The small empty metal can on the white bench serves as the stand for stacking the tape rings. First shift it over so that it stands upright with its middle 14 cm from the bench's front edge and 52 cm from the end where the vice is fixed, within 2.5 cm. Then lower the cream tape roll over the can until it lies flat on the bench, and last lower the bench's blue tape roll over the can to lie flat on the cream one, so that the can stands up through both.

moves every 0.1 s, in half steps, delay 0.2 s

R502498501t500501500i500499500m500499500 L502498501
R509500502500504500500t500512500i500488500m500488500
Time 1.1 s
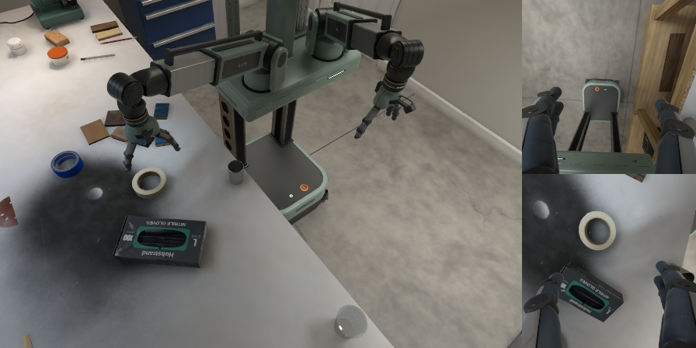C555 R421687400500600500581500559126t500425646i512574647m488574647e435634420 L588678429500600500419500441126t500575645i512426647m488426647e585627452

R517502504502510501500
R540510508503522503500t500511499i500489499m500489499
R565518513505536504500t500507499i500490499m500490499
R595528521507552504500t500506500i500490500m500490500
R617534526509568502500t500506500i500495500m500495500
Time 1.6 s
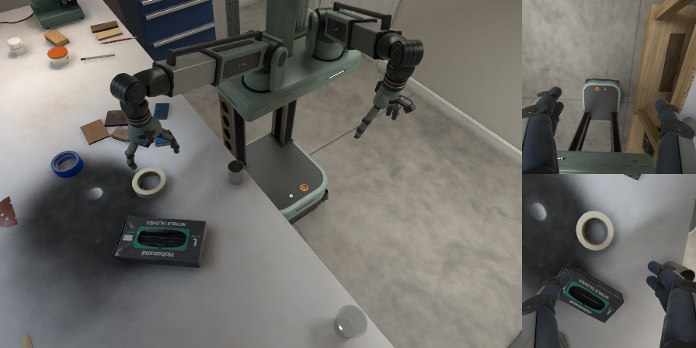C555 R425688401499600501585500552106t500438646i512560647m488560647e440635420 L588678429500600500419500441126t500575645i512426647m488426647e585627452

R634540530512578502500t500506500i500496500m500496500
R640542532512582502500t500499500i500496500m500496500
R642546531513584500500t500512501i500485500m500485500
R640546532513584498500t500502500i500499500m500499500
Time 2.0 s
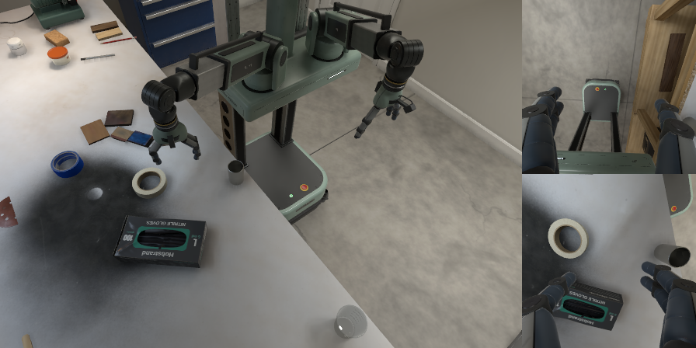C555 R444694405499600507599500517091t500445646i512553647m488553647e458641423 L588678429500600500419500441126t500575645i512426647m488426647e585627452

R632546530511578496500t500512500i500493500m500493500
R620544528510572495500t500497499i500507500m500507500
R598542523508558496500
R575538517507546495500
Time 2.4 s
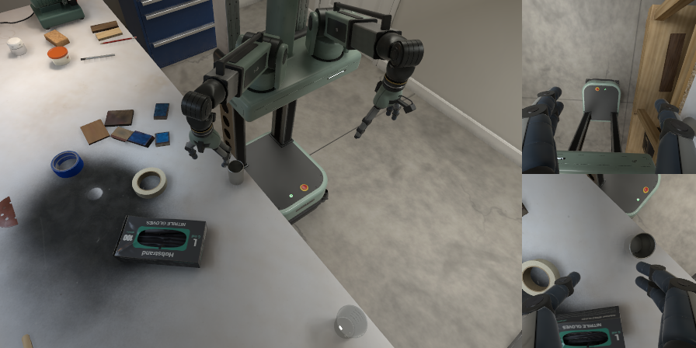C555 R466702411503599513596500471077t500452646i512546647m488546647e474649426 L588678429500600500419500441126t500575645i512426647m488426647e585627452

R549530510505530497500
R527520505
R513510503
R506504502498502499500
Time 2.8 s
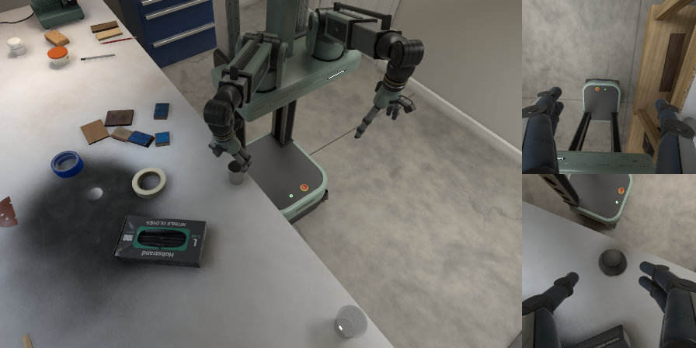C555 R478708413508599515586501448087t500448645i512551647m488551647e479653428 L588678429500600500419500441126t500575645i512426647m488426647e585627452

hold
hold
hold
hold
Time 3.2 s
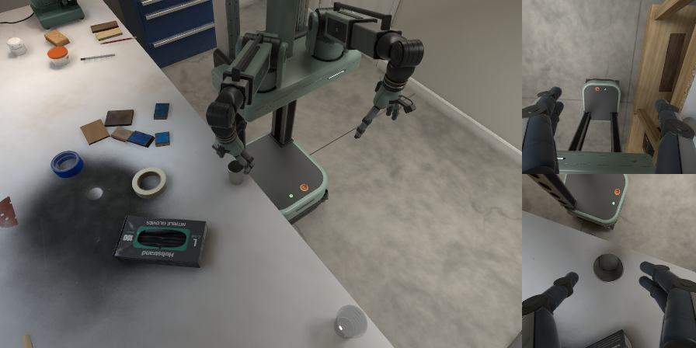C555 R479709414509599515585500447087t500447645i512551647m488551647e480654429 L588678429500600500419500441126t500575645i512426647m488426647e585627452

hold
R502496501
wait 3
R502516501t500508500i500495500m500495500
R503536503
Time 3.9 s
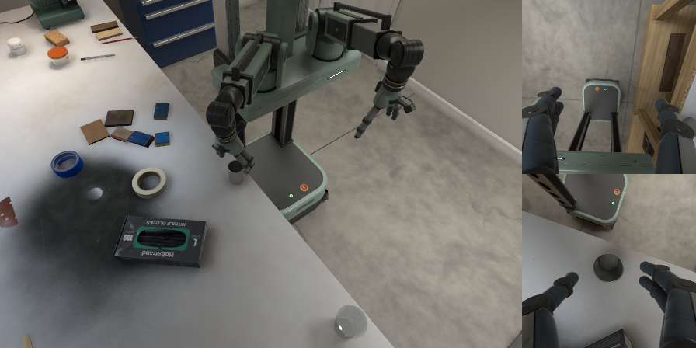C555 R479709414509599514585500447087t500447645i512551647m488551647e480654429 L588678429500600500419500441126t500575645i512426647m488426647e585627452

R505556504
R506564505t500501500i500496500m500496500
R505556504
R503542505t500499500
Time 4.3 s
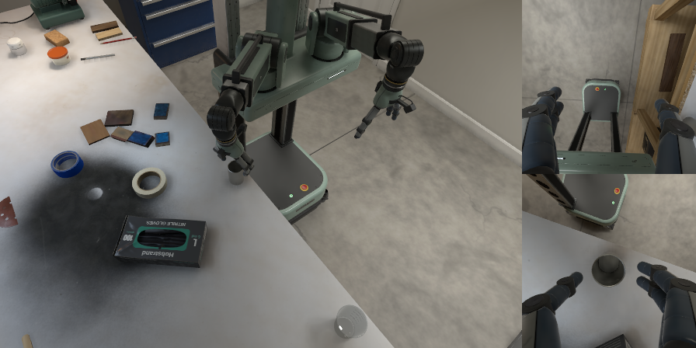C555 R480715414509598515585500447075t500455645i512547647m488547647e480660429 L588678429500600500419500441126t500575645i512426647m488426647e585627452

R502524504t500499500i500498500m500498500
Rt500504500i500495500m500495500
Rt500501500i500499500m500499500
R501500498t500506500i500496500m500496500
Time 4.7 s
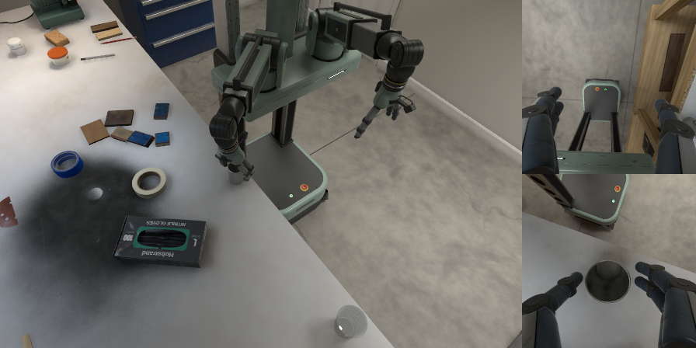C555 R480722415509599515585500447074t500454645i512544647m488544647e480664430 L588678429500600500419500441126t500575645i512426647m488426647e585627452

Rt500499500i500502500m500502500
hold
R502498501
Rt500506500i500494500m500494500
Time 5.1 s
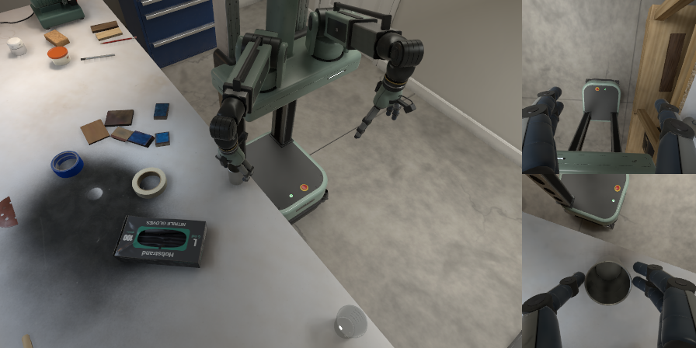C555 R480723415509599514585500447071t500456646i512543647m488543647e480664430 L588678429500600500419500441126t500575645i512426647m488426647e585627452

Rt500512500i500488500m500488500
R500500500t500512500i500488500m500488500
Rt500512500i500488500m500488500
Rt500512500i500488500m500488500
Rt500503499i500498499m500498499
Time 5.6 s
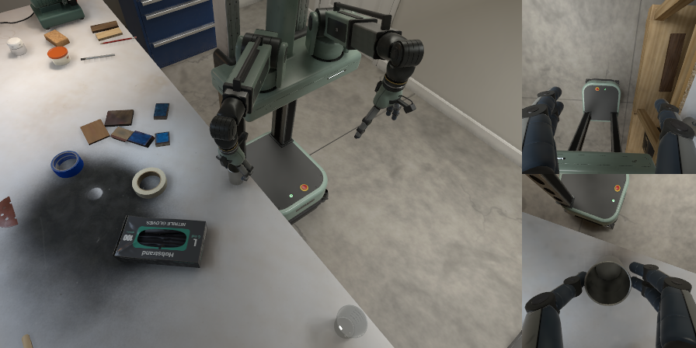C555 R480723415509599514585500447051t500466646i512533647m488533647e480665430 L588678429500600500419500441126t500575645i512426647m488426647e585627452

Rt500506498i500496498m500496498
Rt500509497i500493498m500494498
hold
R502494501t500511498i500491499m500492499
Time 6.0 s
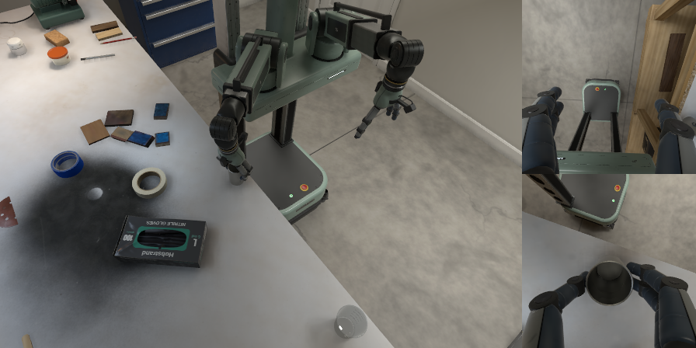C555 R480723415509599514585500447047t500468645i512532646m488532646e480665430 L588678429500600500419500441126t500575645i512426647m488426647e585627452

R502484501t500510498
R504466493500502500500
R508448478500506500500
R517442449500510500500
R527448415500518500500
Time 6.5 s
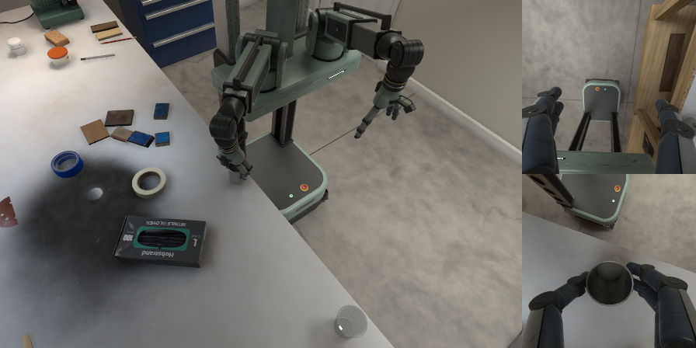C555 R480720414509599514585500447047t500468645i512532647m488531647e480661429 L588678429500600500419500441126t500575645i512426647m488426647e585627452

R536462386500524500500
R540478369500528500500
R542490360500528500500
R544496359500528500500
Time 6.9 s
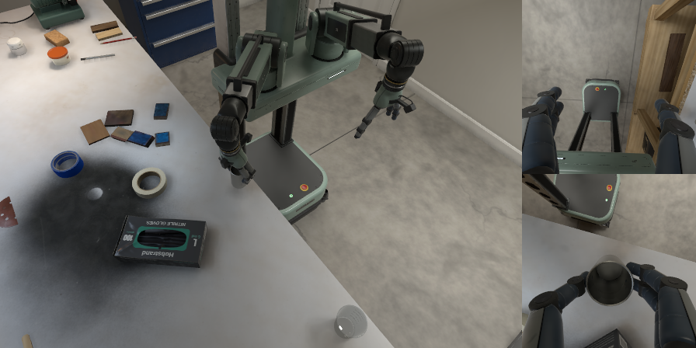C555 R484712400511599514579500438047t500468645i512532647m488531647e483656414 L588678429500600500419500441126t500575645i512426647m488426647e585627452

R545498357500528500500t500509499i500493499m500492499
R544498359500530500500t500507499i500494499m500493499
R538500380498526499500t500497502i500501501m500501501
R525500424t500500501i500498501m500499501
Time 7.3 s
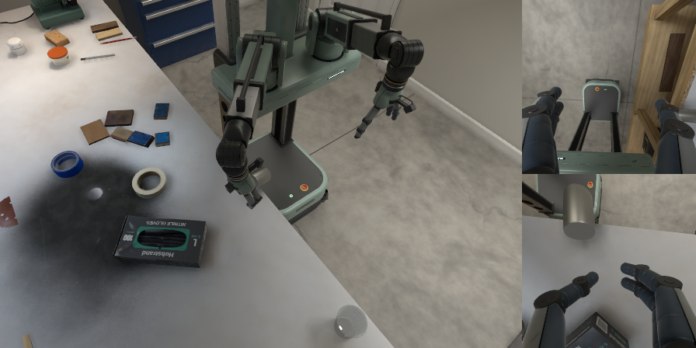C555 R491712377512598513568501426027t500479643i512523645m488523645e487655391 L588678429500600500419500441126t500575645i512426647m488426647e585627452

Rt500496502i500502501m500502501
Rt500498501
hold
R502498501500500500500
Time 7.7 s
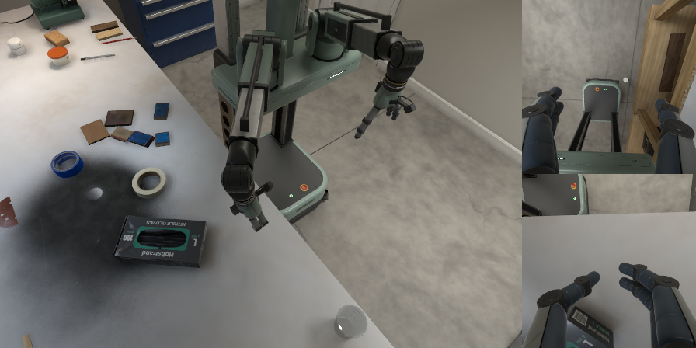C555 R495712364514598511561500420027t500478645i512522646m488522646e489655382 L588678429500600500419500441126t500575645i512426647m488426647e585627452

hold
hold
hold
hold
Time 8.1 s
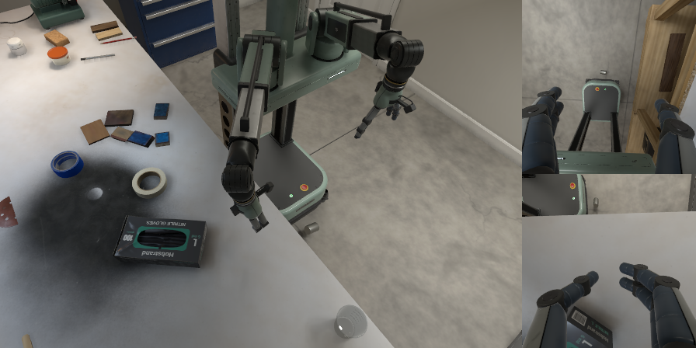C555 R495712364514598511561500420029t500477645i512523646m488522646e489655382 L588678429500600500419500441126t500575645i512426647m488426647e585627452

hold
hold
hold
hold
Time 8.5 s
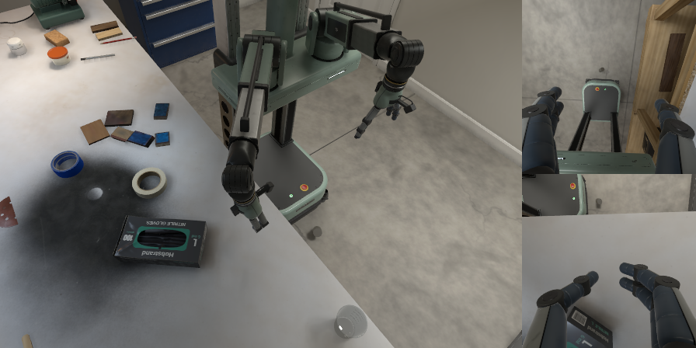C555 R495712364514598511561500420029t500477645i512523646m488522646e489655382 L588678429500600500419500441126t500575645i512426647m488426647e585627452

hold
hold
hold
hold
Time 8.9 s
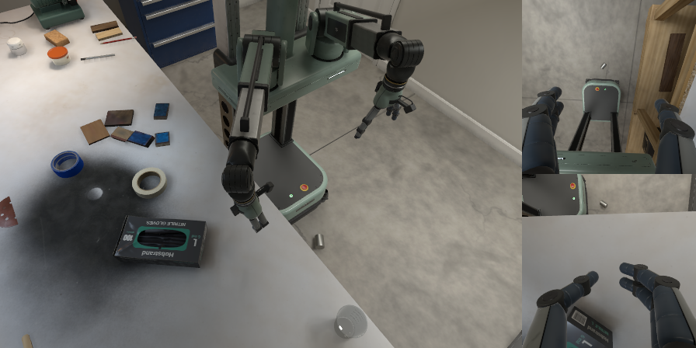C555 R495712364514598511561500420029t500477645i512523646m488522646e489655382 L588678429500600500419500441126t500575645i512426647m488426647e585627452

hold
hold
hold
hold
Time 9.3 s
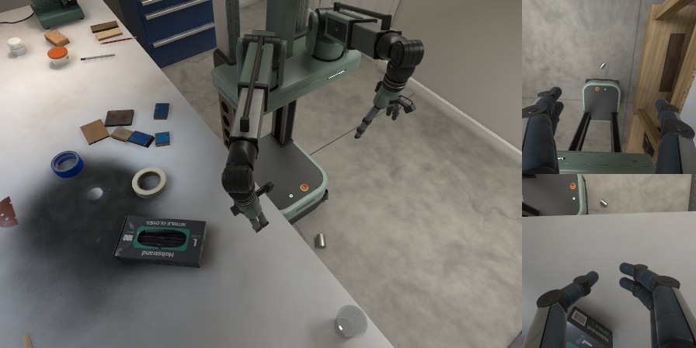C555 R495712364514598511561500420029t500477645i512523646m488522646e489655382 L588678429500600500419500441126t500575645i512426647m488426647e585627452

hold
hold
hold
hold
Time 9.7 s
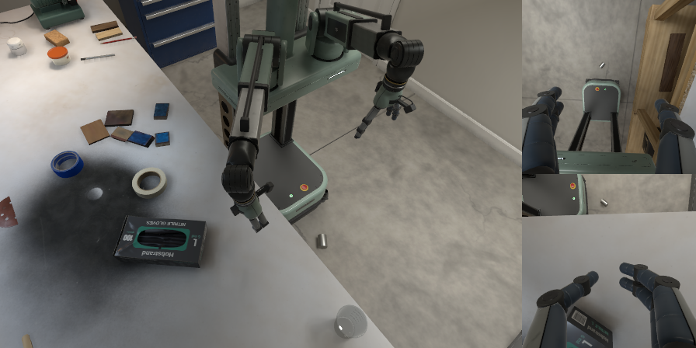C555 R495712364514598511561500420029t500477645i512523646m488522646e489655382 L588678429500600500419500441126t500575645i512426647m488426647e585627452

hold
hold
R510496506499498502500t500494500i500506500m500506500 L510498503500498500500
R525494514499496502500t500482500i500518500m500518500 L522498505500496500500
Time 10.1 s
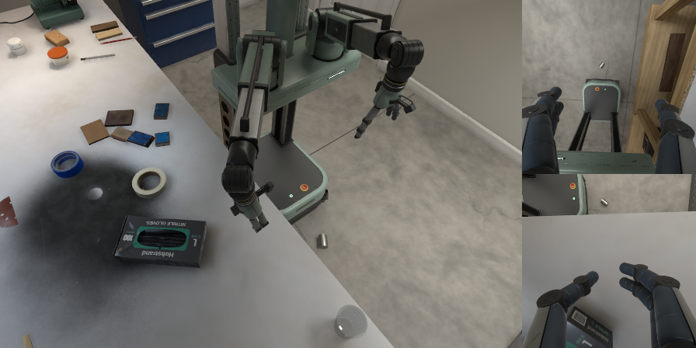C555 R495712364514598511561500420029t500477645i512523646m488522646e489655382 L588678429500600500419500441126t500575645i512426647m488426647e585627452

R553492527497492503500t500471500i500529500m500529500 L545498509500490500500
R579492540497488503500t500475500i500525500m500526500 L566498514500486500500
R608492558495482506500 L591500522500480500500
R628492569495478506500 L609500529500476500500
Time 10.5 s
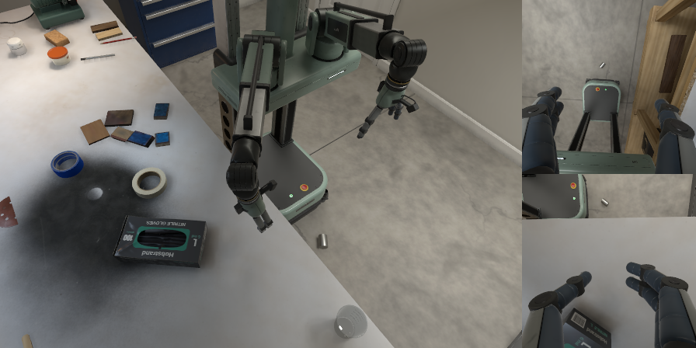C555 R500712366513599510563500422069t500456646i512542647m488542647e496654386 L592678429500600500421500439126t500575645i512426647m488426647e590627453

R641496578492474506500m500502500 L619500536500472500500
R645500583492472506500 L623498541500472500500
R645508586491472508500 L622498545500472500500
R642514589491472508500 L620498550500472500500
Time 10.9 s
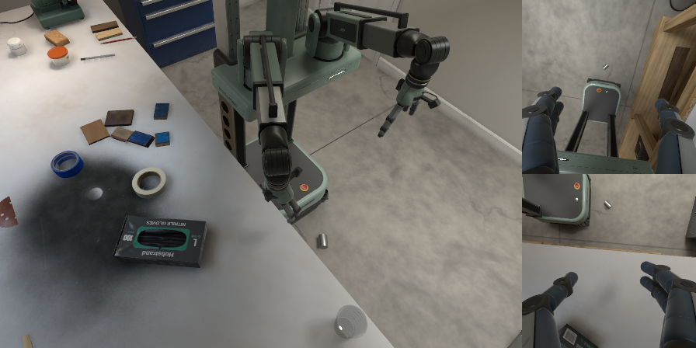C555 R521711377508599508572500431090t500446646i512553647m488553647e516654399 L609679434500600500430500429126t500575645i512426647m488426647e605627457

R641524591491470508500 L617498554500472500500
R637532592489470507500 L614500557500472500500
R631542596489470507500 L602500555500474497500
R627550597488470505500 L591500551500476497500
